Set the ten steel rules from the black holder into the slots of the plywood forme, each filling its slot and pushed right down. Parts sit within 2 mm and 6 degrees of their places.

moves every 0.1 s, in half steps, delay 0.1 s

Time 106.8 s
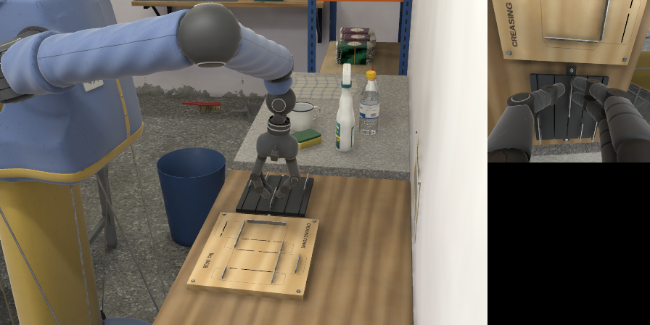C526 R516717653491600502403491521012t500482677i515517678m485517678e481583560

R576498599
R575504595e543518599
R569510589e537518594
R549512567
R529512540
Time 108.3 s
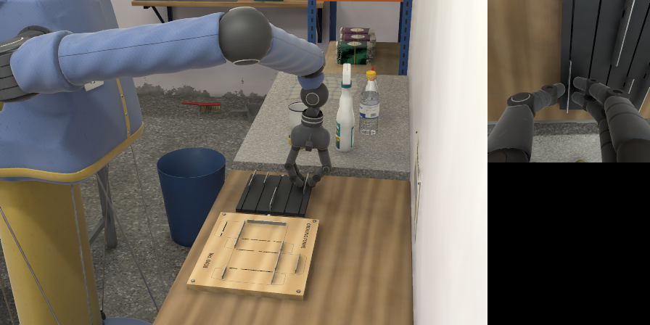C526 R539727682492600502403492521013t500482677i515517678m485517678e497593594

hold
Rt500505500i500496500m500495500
hold
R500500502t500505500i500496500m500495500
Rt500501500i500495500m500495500
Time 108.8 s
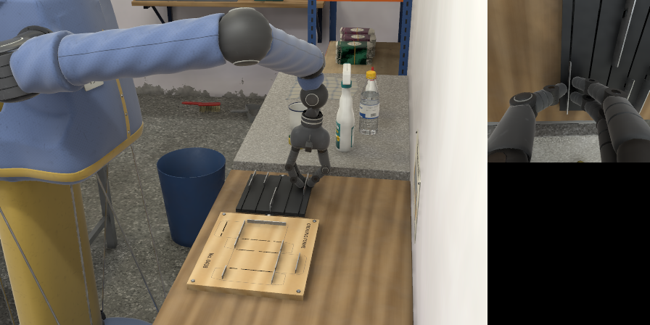C526 R539727682492600502403492521006t500485677i515514678m485513678e497593594

Ri500495500m500495500
Ri500495500m500495500
R498492502t500501500i500499500m500499500
R498484502t500511495i500494497m500493496
R496476502t500521490i500487494m500486493
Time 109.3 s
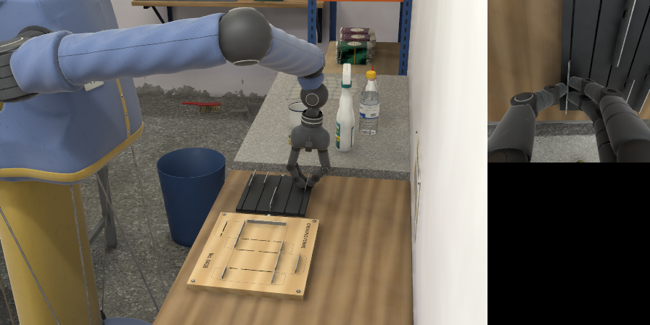C526 R539726682492600502403492521001t500486677i515509678m485509679e497593594

R492468505t500526486i500482491m500481490
R486466505i500482491
R479472508i500481490m500481490
R478482506e496486496
R490492503
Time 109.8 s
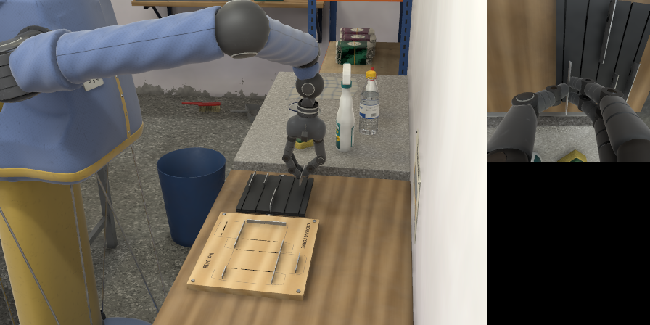C526 R535719683492600502403492521000t500490675i515508677m485507677e496589592

hold
hold
hold
R491486487500508500500
R484478467500520500500
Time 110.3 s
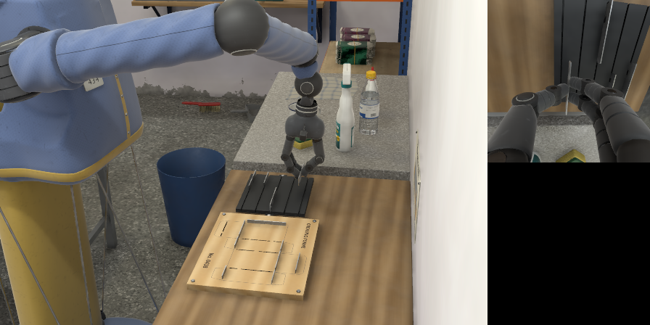C526 R535718682492600502403492522000t500490675i515508677m485507677e496587592

R471482432500536500500
R459494403500550500500
R454498389500558502500e450516369
R451498385500562502500e443514374
R452498387500562502500e435516374
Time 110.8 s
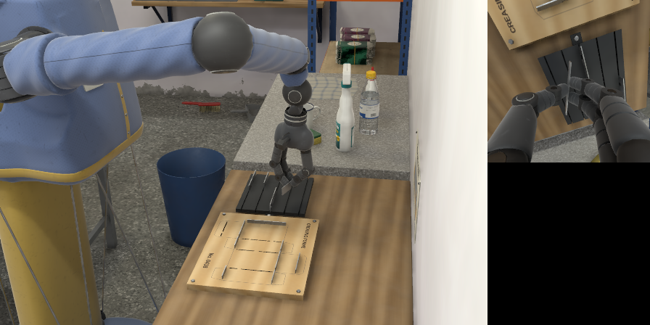C526 R525716659494600505421492560000t500490675i515508677m485507677e487589568

R452498389500560502500e429518381
R452498387500560502500e421518386
R452498387500562502500e416518392
R452500387498562502500e410518394
R452500387498562502500e404516401
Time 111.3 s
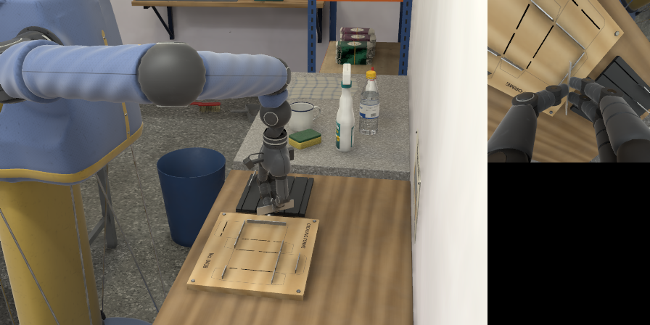C526 R512716627498600509468491594000t500490675i515508677m485507677e465593534

R454502389500560500500e401518411
R456504399500554500500e404516421
R466512426498540502500
R481516457498526502500
R495514482
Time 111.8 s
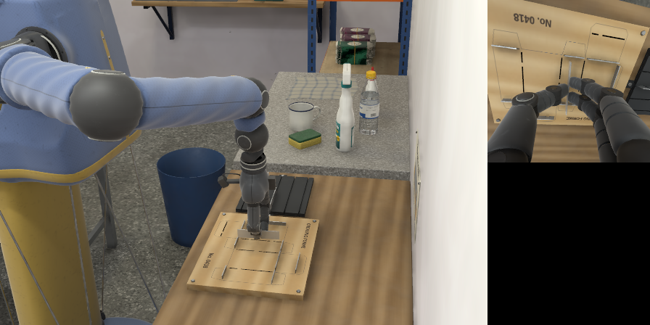C526 R501718601502600509516491598000t500490675i515508677m485507677e441597512

R498508498
R498504502
hold
hold
hold
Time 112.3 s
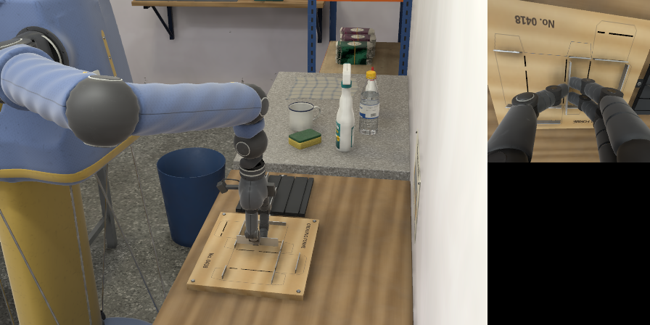C526 R501720599502600508519491598000t500490675i515508677m485507677e439599510

R498502498500502500500
R496508494
R496510496
R498510500
R498506502
R498504502
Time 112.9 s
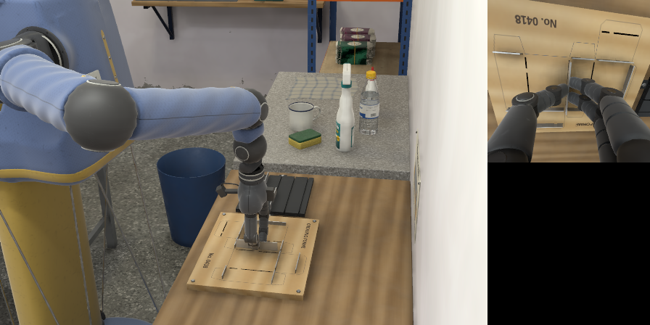C526 R500723598502600509519491598000t500490675i515508677m485507677e438601509

R500504502
R500504502
R498504502
R498504502
hold
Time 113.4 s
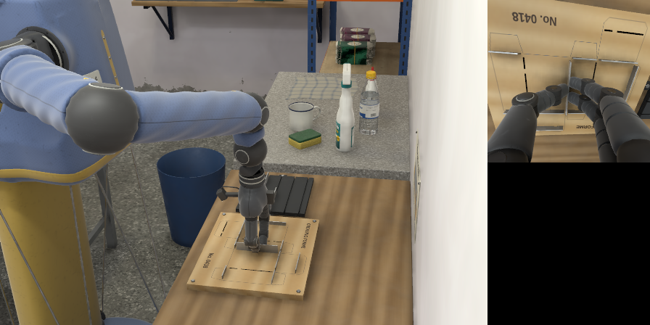C526 R500725598502600509519491598000t500490675i515508677m485507677e438602509

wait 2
R498500502t500512495i500490496m500490496
Rt500499500i500499500m500499500
R498498502t500498500i500501500m500501500
R498492502t500497500i500503500m500502500
R500480502t500497499i500504499m500504499
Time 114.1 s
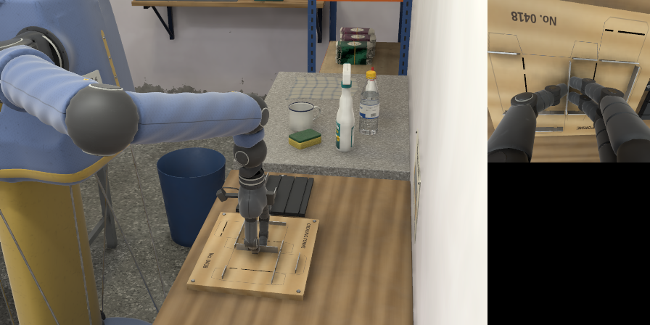C526 R500725598502600509519491598000t500487676i515510678m485509678e438602509

R502468502498500500500t500503499i500498499m500497499e498478502
R502474504t500513495i500489497m500489496
R500488504t500522490i500482493m500481493
R500498502t500500502i500499502m500499502
R500500502t500498504i500502503
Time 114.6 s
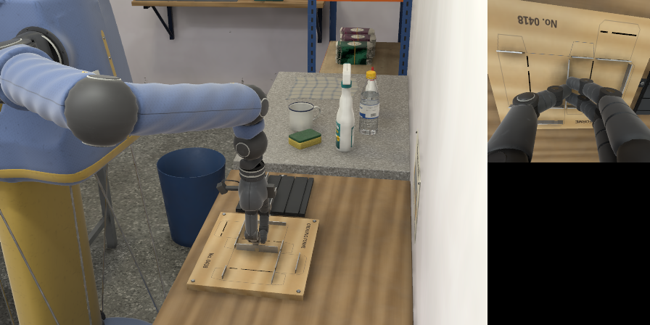C526 R501721598502600508519492598000t500494673i515504675m485504676e438599510

R498502502
R498504502t500505498i500495498m500495498
R498508502t500508496i500493497m500493497
R498514504m500494497
R500518504t500516492i500486494m500485493
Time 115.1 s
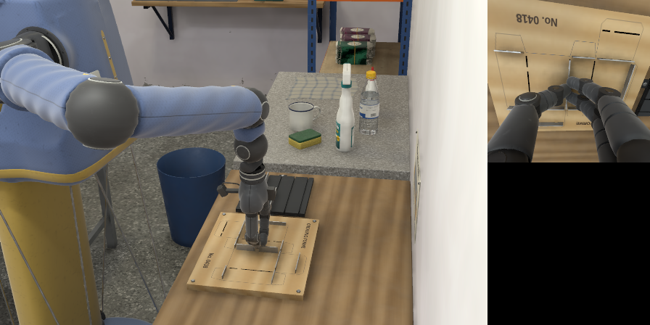C526 R501723598502600508519492598000t500493675i515505677m485505678e438600510

R500518502t500512494i500489495m500488495
Rt500508496i500493497m500491497
R498510500t500503499i500496499m500495499
Rt500502500i500498500m500496499
hold
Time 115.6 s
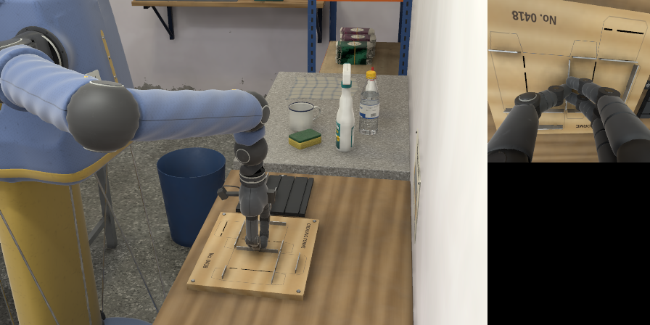C526 R501724598502600508519492598000t500493675i515504677m485504678e439601510

R498506500m500496499
R498492502t500499500i500501500m500500499
R498476504t500493500i500507500m500507500
R499464518500494500500t500489500i500511500m500512500e505476508
R501460538500484498500t500490501i500511501m500512501
R505474570500468500500
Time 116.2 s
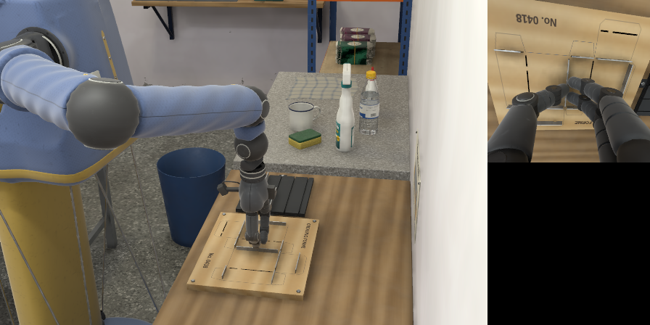C526 R501720599502600508517492598000t500487676i515510677m485509677e439598511

R509488596500454500500
R512496609498448500500i500501500m500501500e585494570
R512498613500448500500e586488580
R511498616500448500500
R508498614500446500500
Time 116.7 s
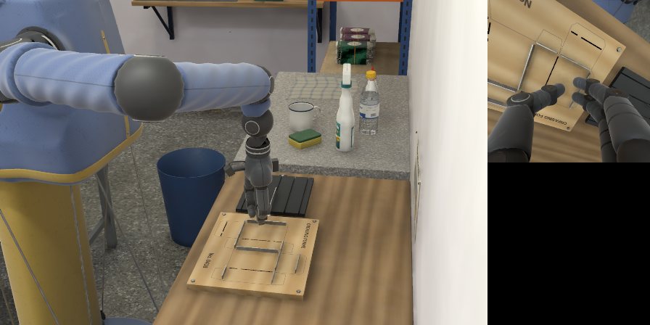C526 R504717624498600508477492597013t500482677i515517678m485517678e459594527

R508498614500446500500
R510498614502446500500e569492593
R509496616502446500500
R510496614500448498500
R508498614500448498500
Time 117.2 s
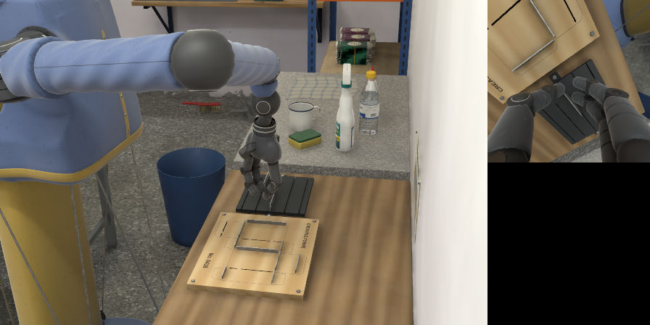C526 R506717654494600506431492572013t500482677i515517678m485517678e480592554

R508498614500446500500e550492607
R508504612502448500500e544492611
R508510604502452500500
R506512576500464498500
R503512546500478498500
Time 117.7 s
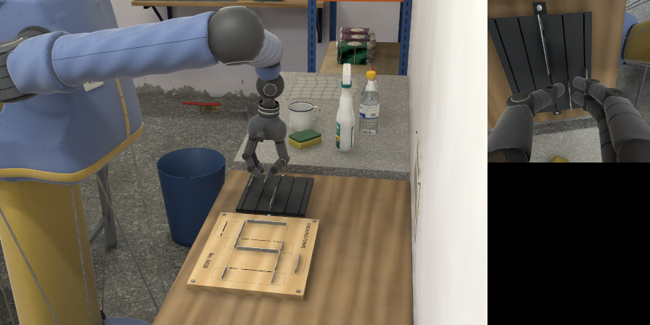C526 R509718684492600503405491531013t500482677i515517678m485517678e494590585

R502506522
R498500506502498500500
hold
hold
hold
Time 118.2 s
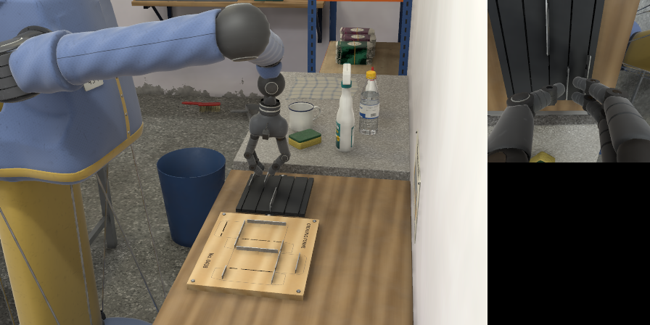C526 R510720690492600502403492521013t500482677i515517678m485517678e496591592

hold
R500512502
R500526502
R500528502
R500522502
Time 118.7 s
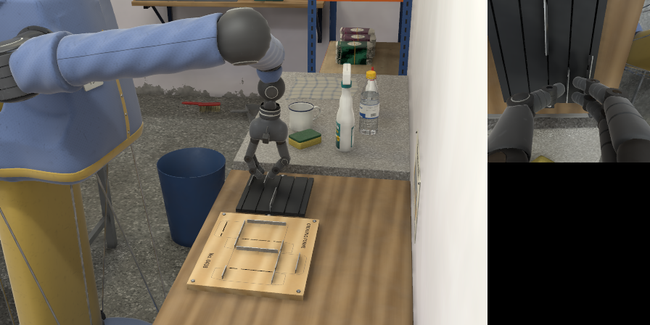C526 R510724691492600502403492521013t500482677i515517678m485517678e497593592

R498514502
hold
hold
Rt500504500i500495500m500495500
hold
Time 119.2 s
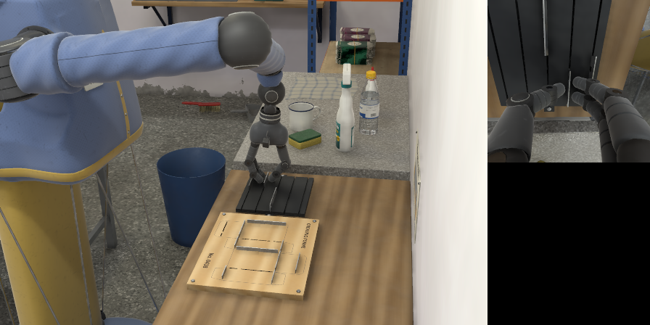C526 R510726691492600502403492521012t500482676i515517678m485517678e497595592

Rt500505500i500495500m500494500
Rt500504501i500494500m500494500
Rt500504501i500495500m500494500
Rt500505500i500495500
Rt500505498i500496498m500496498
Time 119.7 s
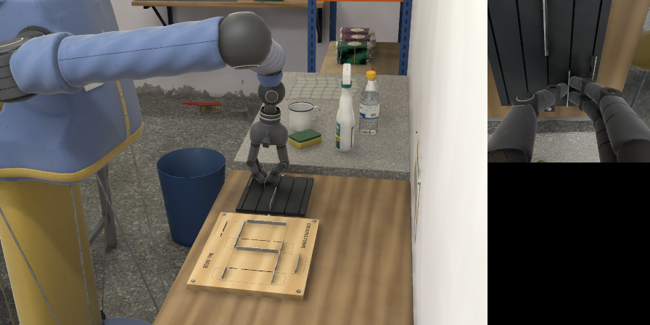C526 R510726691492600502403492521000t500487677i515510679m485509679e497595592

Rt500515492i500489494m500489494
R498502502t500523487i500482490m500481490
Rt500525486i500480490m500480490
R498498502i500480490m500479490
R498490502
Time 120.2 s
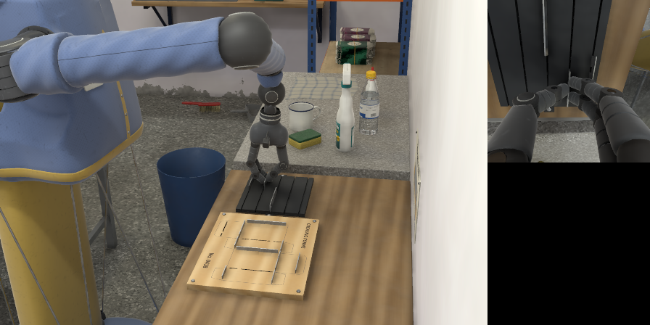C526 R510727691492600502403492521000t500490676i515508678m485508678e497595592

R498480502
R494470502
R488466505
R482470505
R479478508
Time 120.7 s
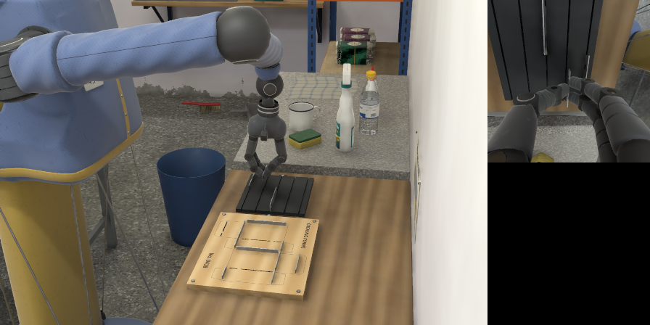C526 R508720691492600502403492521000t500490676i515508678m485508678e496592592

R486488505
hold
R498498502
hold
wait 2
R493488488e493486486
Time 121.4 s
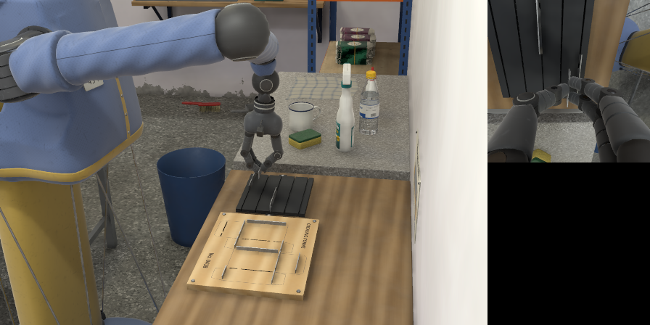C526 R506718691492600502403492521000t500490676i515508678m485508678e496590591

R484478469
R471482438
R461494411
R454498395
R452498393e452490395
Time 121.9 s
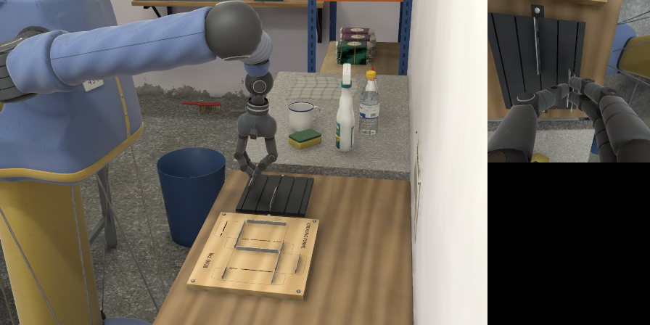C526 R501716678493600502403492521000t500490676i515508678m485508678e491587578

R454498393e449490402
R454498395e442492398
R452500395e436496400
R452500395498498500500e430496399
R454502397e429500405
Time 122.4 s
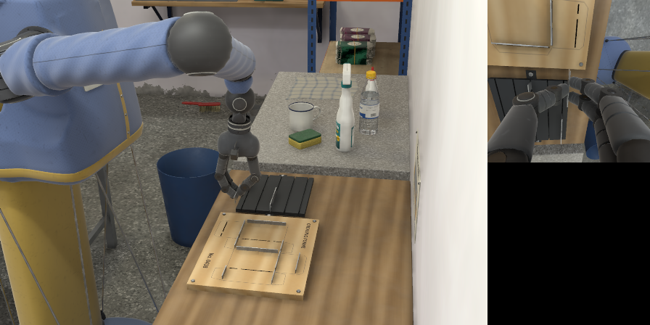C526 R488716648493600503403492521000t500490676i515508678m485508678e475585550

R459506405e429506413
R469512430e447512438
R481516459e469516464
R491514485e489514485
R498510498e498510494
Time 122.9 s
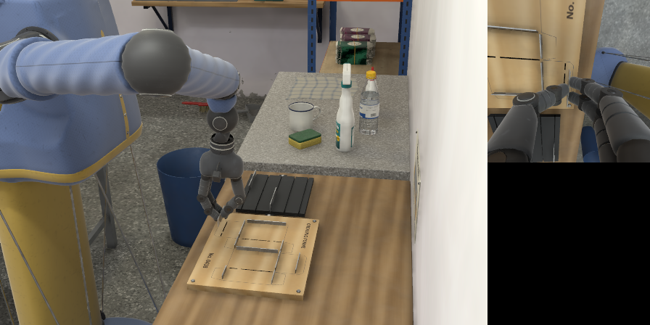C526 R478719626493600503402492520000t500490676i515508678m485508678e460586530

hold
hold
hold
hold
R506504502
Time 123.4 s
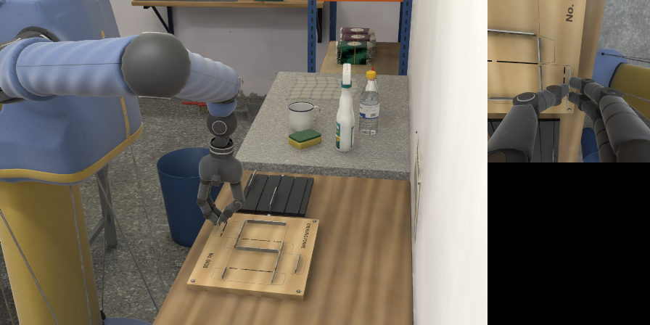C526 R478720625492600502402492520000t500490676i515508678m485508678e460587530

R512510501
R510512501
R502510502
R498506502
R498504502
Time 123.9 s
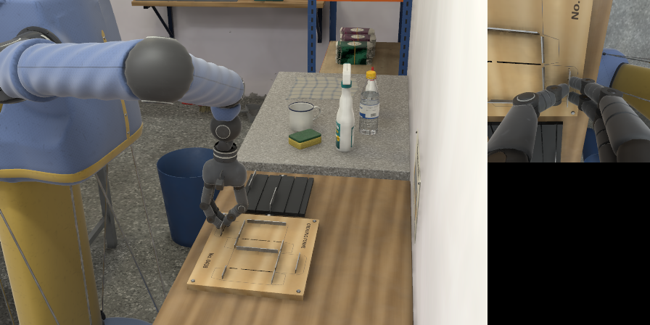C526 R480723625492600502402492520000t500490676i515508678m485508678e461589530

R498504502
R498506502
R500506504
R500506502
hold
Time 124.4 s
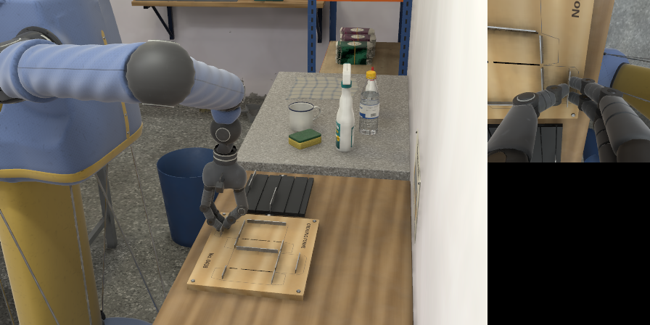C526 R480725625492600502402492520000t500490676i515508678m485508678e461591530

hold
R498500502
hold
Rt500518491i500485494m500484493
Rt500506497i500495498m500494498
R498502502t500499500i500501500m500501500
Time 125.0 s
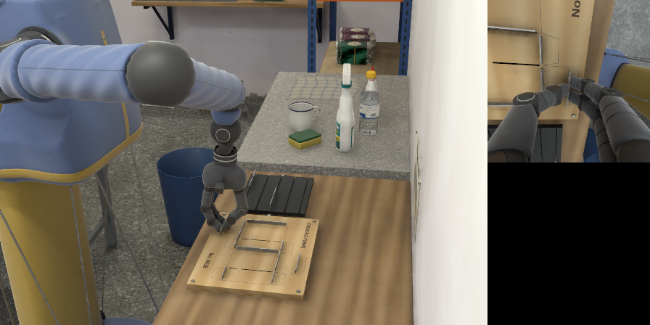C526 R480725625492600502402492520000t500490676i515509678m485508678e461591530

R498500502t500498500i500502500m500502500
R500494502t500497500i500503500m500503500
R500480502t500496500i500504499m500504499
R498470504t500503499i500497499m500496499
R498476504t500514495i500488496m500488496
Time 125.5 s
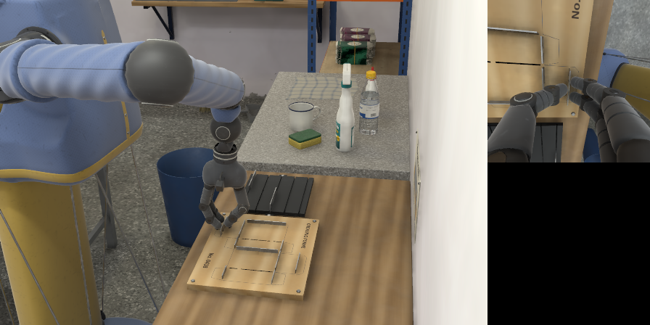C526 R480723625493600502402492520004t500486676i515513678m485512678e461590530

R498488504t500523489i500481492m500480492
Rt500501502i500498501m500498501
R500500502t500500501i500500501m500499500
R500504502t500510495i500492497m500491496
R498506502t500521488i500482491m500481491
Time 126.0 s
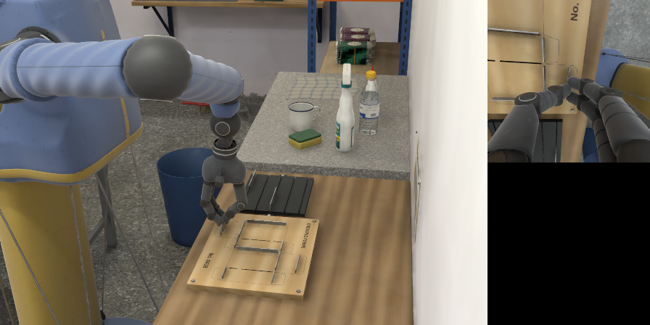C526 R480721625492600502402492520000t500493675i515506677m485506677e460588530

R498508504t500517491i500486493m500485493
R498512504t500510495i500491496m500491496e502508498
R498518502t500504498i500497499m500496498e502512498
R500520502t500512494i500491496m500490495
R500514502t500520489i500484492m500483492
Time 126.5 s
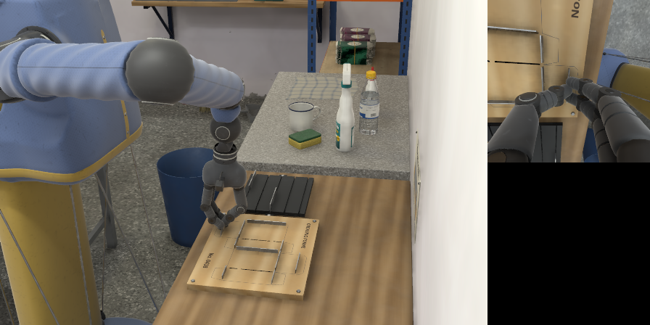C526 R480724625492600502402492520000t500495674i515505676m485504676e461590531

Rt500518491i500486493m500485493
Rt500516492i500487494m500486494
Rt500516491i500486493m500485493
R498508502
R498494502t500509495i500492496m500492496
R500478504t500496500i500504500m500504500
R507464512t500487503i500512502m500512502
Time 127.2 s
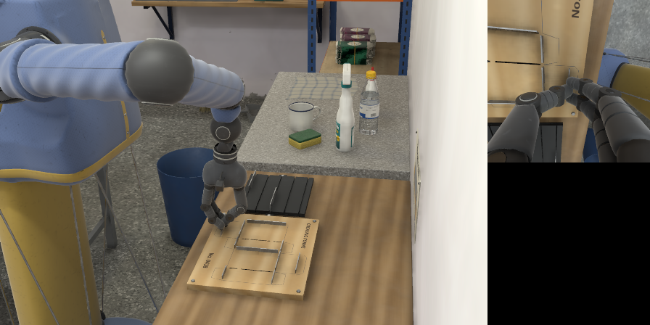C526 R480723625492600502402492520000t500496674i515505676m485504676e461590530

R518460525t500486503i500512502m500512502
R537474545t500489503e529480536
R555490564
R566498573
R566498575500502500500
